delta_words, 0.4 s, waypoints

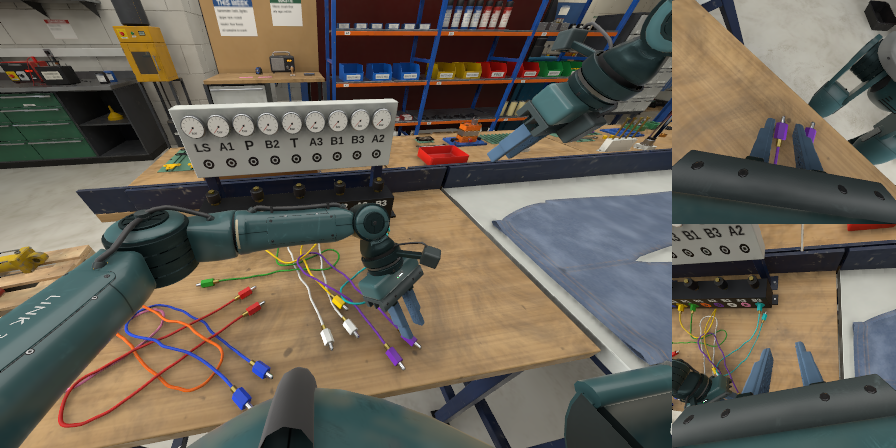R 304 155 395, -21 85 49, 92 0 39, 32. L 138 401 201, 41 79 -45, -74 1 -67, 26. Base. Camera 454, 0 63 77, 100 0 0

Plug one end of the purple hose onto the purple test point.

L right 1 down 38 tipaway 0 B500500500
